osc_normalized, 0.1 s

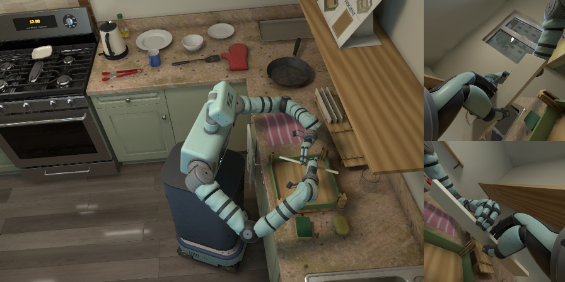R 523 -11 1123, 4 66 -75, 4 75 66, 21, tips 13 22 105, 18 55 106, 4 56 105. L 483 -1 1121, 10 -74 -66, 4 67 -74, 35, tips 14 -12 104, 18 -60 105, 4 -60 105. Base. Camera 508 -1023 2421, -27 60 -76, 94 34 -7

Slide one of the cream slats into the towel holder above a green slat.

[0.000, 0.000, 0.000, 0.000, 0.000, 0.000, 0.72, 0.001, 0.014, 0.000, 0.000, -0.026, 0.001, 0.000, -0.015, 0.000, 0.000, 0.000, 0.000, 0.000, 0.000, 0.000, 0.50, 0.000, 0.000, 0.000, 0.000, 0.000, 0.000, 0.000, 0.000, 0.000, 0.000, 0.000, 0.000]
